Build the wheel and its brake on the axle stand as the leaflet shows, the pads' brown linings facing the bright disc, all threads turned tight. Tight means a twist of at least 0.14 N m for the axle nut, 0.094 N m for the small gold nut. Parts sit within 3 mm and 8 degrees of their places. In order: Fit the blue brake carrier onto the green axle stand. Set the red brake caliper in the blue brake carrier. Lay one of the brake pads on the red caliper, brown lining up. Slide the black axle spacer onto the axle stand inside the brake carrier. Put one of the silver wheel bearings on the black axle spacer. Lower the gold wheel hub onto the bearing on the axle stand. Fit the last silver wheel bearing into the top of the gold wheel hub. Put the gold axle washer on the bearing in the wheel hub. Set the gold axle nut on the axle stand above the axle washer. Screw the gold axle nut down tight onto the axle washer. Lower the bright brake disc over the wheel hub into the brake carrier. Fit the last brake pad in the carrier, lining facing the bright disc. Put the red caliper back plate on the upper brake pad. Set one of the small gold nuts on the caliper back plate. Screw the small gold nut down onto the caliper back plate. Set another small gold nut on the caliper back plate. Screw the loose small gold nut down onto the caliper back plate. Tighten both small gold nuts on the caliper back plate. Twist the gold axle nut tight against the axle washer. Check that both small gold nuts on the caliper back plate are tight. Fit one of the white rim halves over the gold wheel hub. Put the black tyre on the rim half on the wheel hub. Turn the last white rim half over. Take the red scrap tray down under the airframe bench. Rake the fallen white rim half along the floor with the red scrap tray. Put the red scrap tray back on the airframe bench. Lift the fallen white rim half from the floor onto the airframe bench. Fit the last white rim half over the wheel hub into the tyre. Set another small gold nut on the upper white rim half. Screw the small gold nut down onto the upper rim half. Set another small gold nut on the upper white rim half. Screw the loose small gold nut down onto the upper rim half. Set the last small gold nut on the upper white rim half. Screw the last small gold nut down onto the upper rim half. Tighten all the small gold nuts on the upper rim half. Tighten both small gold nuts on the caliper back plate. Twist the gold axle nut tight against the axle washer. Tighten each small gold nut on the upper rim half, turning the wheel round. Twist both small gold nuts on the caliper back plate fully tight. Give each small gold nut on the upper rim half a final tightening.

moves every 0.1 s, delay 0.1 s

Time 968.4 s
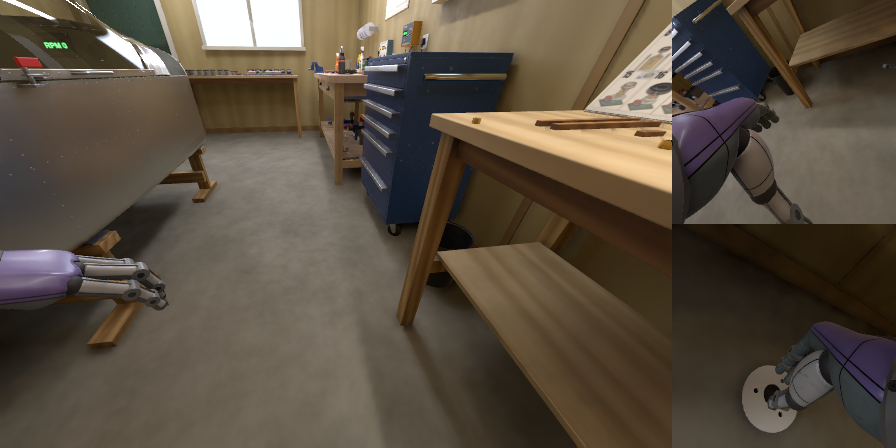C535 R601691242497600501596503471040t515517627i522575630m504569630r489545608e567597189 L434555283500600500429500430096t515526615i522382616m504381617r488380613e379553223 E500534

Rt500485497r500502476
Rt500492498i501512497m501509498r500501490
Rr500501496
hold
R501501499t500507501i500498500m500498499
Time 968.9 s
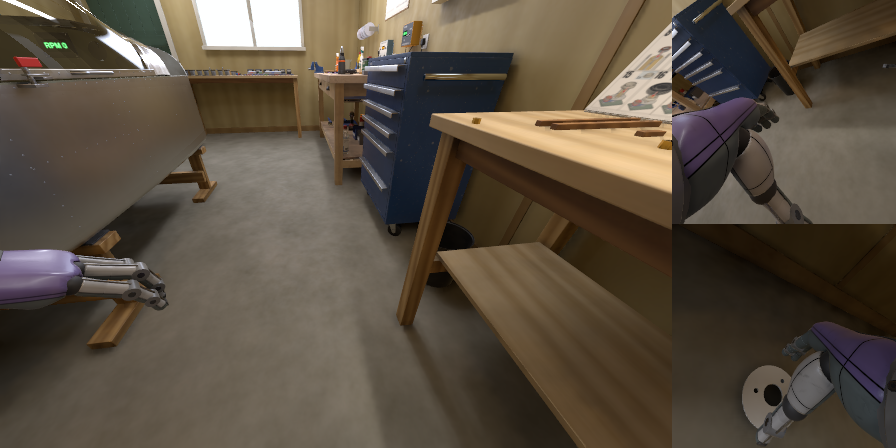C535 R601691242497600501596503471096t515488623i524603625m506605626r490540567e567597189 L434555283500600500429500430096t515526615i522382616m504381617r488380613e379553223 E500534

R505506495500499499500t499511501i500492500m500491499
R510511492t499513501i500490500m500488500
R512514490499499498500t500512500i500493499m500487500
R513514490499499498500t500512500i500491499m500487500
R513514490500499498500t500505500i500490500m500489500
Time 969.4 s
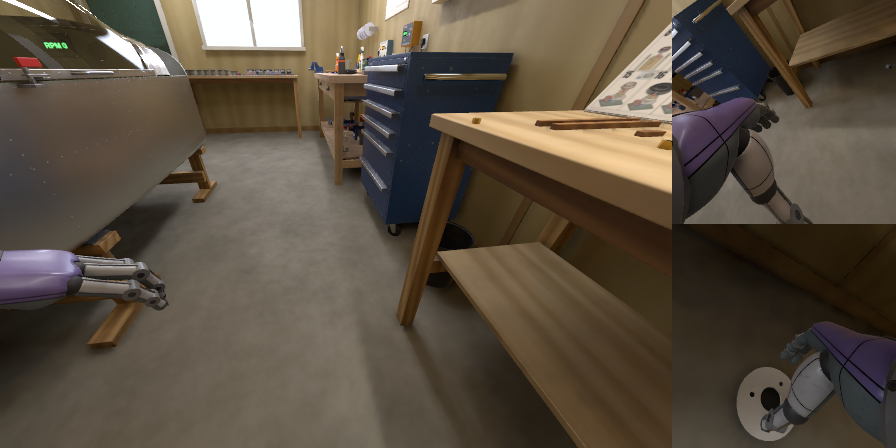C535 R604695239499600500596501472075t515503625i524592626m506593625r490540566e568597190 L434555283500600500429500430096t515526615i522382616m504381617r488380613e379553223 E500534

R513513489500499498500t500505500i500495500m500495500
R512513489499499498500t500501500m500500501
R512514490499498498500t500509500i500498500m500498500r500500499
R512514490500498498500t500501500m500499500r501500500
R511512490500499498500t500506500i500496500m500495499r500500499
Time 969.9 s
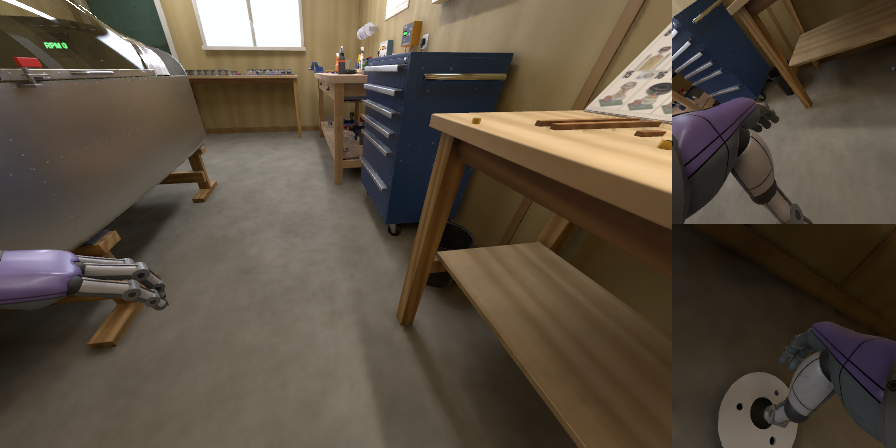C535 R611702234502600499596497474058t515512625i524584625m506584626r490540566e569598194 L434555283500600500429500430096t515526615i522382616m504381617r488380613e379553223 E500534

R506507494t500497500i500499500m500499500r500500501
Rm500501500
Rt500497500i500501500
Rm500501500
R500501500
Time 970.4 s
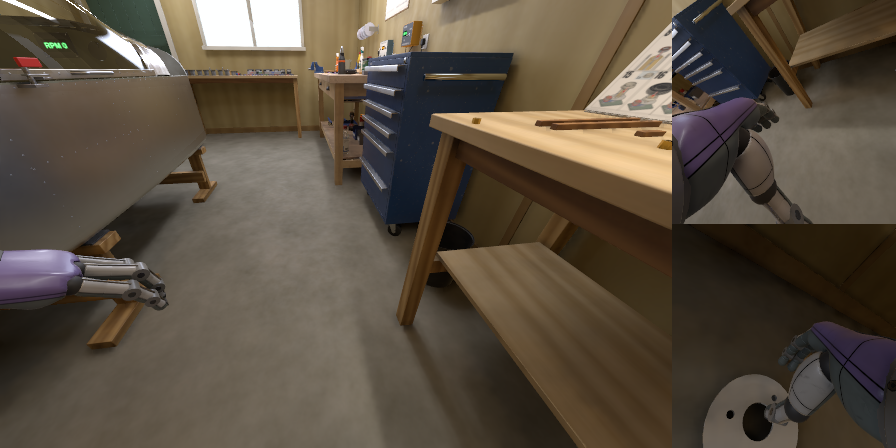C535 R614705231504600499597496475056t515512625i524582626m506582625r490540567e570599196 L434555283500600500429500430096t515526615i522382616m504381617r488380613e379553223 E500534

R500507500
R500513501
R500514500
R500513500
R500511500
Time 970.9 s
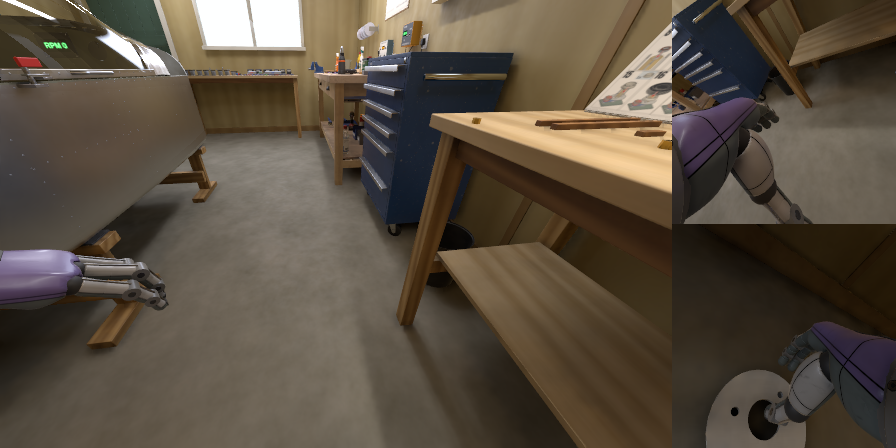C535 R614710231504600499597496475056t515512625i524582626m506582625r490540567e569600201 L434555283500600500429500430096t515526615i522382616m504381617r488380613e379553223 E500534

R500509501
R500505500
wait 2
Rt500501500i500499500
Rt500505500i500495500m500495500
hold
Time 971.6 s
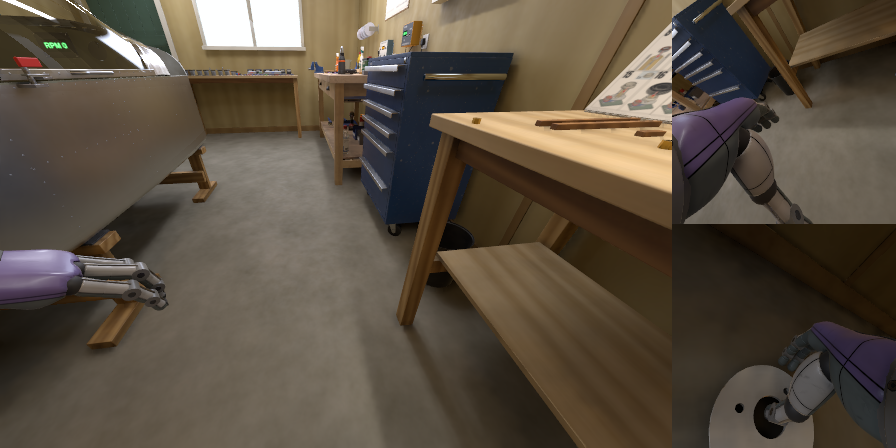C535 R614713231504600499597496475055t515512625i524581626m506582625r490540567e569601206 L434555283500600500429500430096t515526615i522382616m504381617r488380613e379553223 E500534

Rt500505500i500495500m500495500
Rt500504500i500495500m500495500
Rt500504500i500495500m500495500
Rt500504500i500495500m500495500
Rt500504500i500495500m500495500
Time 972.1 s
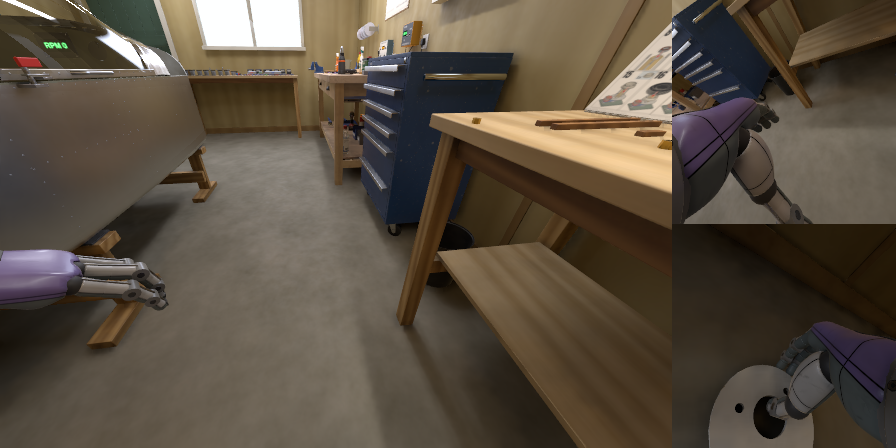C535 R614713231504600499597496475039t515519625i524573626m506573625r490540567e569601206 L434555283500600500429500430096t515526615i522382616m504381617r488380613e379553223 E500534

Rt500505500i500499500m500495500
Rt500506499i500497499m500498499r500500499
Rt501516496i499492498m500494497r500500497
Rt502526492i498486496m500488495
Rt503528491i498485496m500487495r500500497
R500500500i498484496m499486495r500500497
Rr500500497
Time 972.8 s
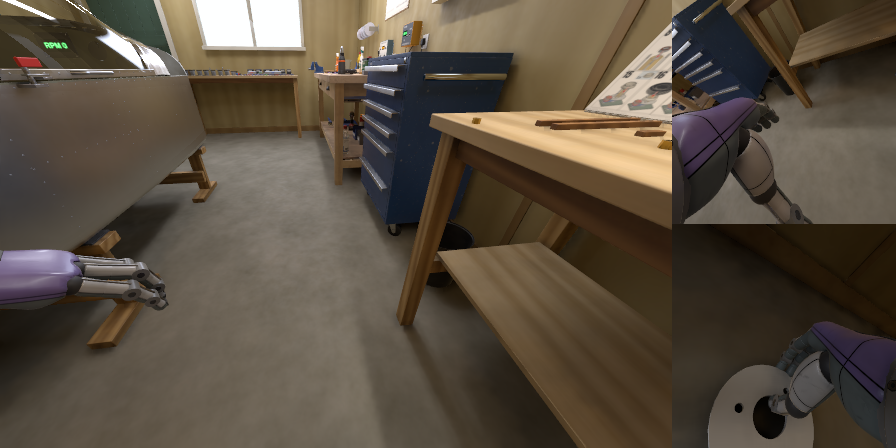C535 R614713231504600499597496475032t515523624i524571625m507571625r490540563e569601206 L434555283500600500429500430096t515526615i522382616m504381617r488380613e379553223 E500534

Rr500500497
Rt503527491m500486496r500500497
hold
R500498500r500501497
R500494500
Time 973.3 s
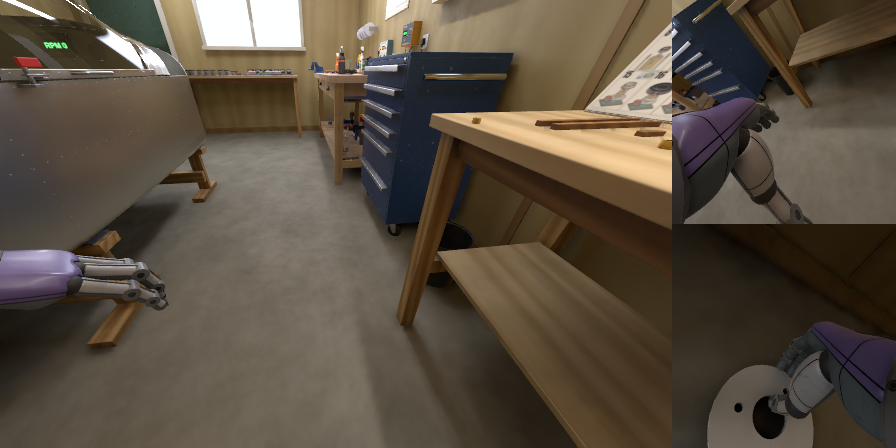C535 R614713231504600499597496475032t515523624i523570625m506570625r490540558e569601206 L434555283500600500429500430096t515526615i522382616m504381617r488380613e379553223 E500534

R500491500
R500489500r500501499
R500489500
R500489499
R501492500
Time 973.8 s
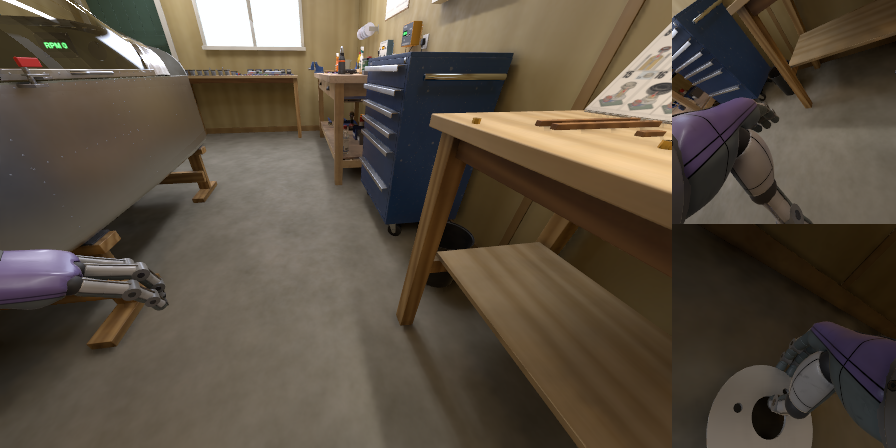C535 R614709231504600499597496475032t515523624i523570625m506570625r490542556e569600200 L434555283500600500429500430096t515526615i522382616m504381617r488380613e379553223 E500534

hold
R500499500
hold
hold
R498494503
R496486508
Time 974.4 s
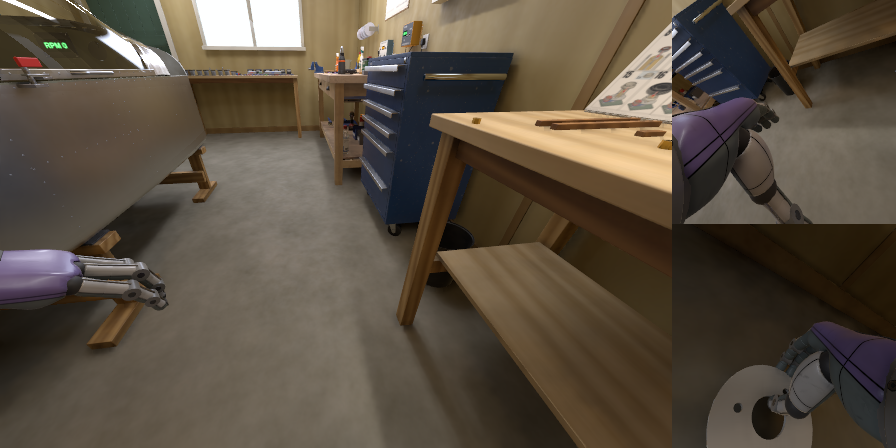C535 R614707231504600499597496475032t515523624i523570625m506570625r490542556e569599198 L434555283500600500429500430096t515526615i522382616m504381617r488380613e379553223 E500534

R494481512e503496489
R494479513
R494478513
R494478513
R494479513
